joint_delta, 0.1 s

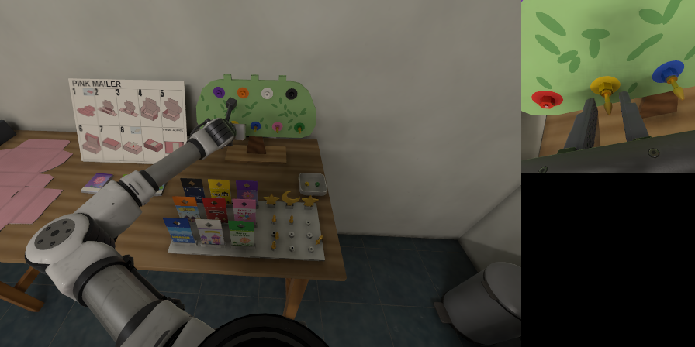R joints -65 85 88 101 136 47 129, 928 119 901, 86 -3 -50, -3 -100 0, 28. Torso joints 547. Base. Camera 252 2 1342, 72 2 -69, 3 -100 0

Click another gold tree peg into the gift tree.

R488499500520505506494500
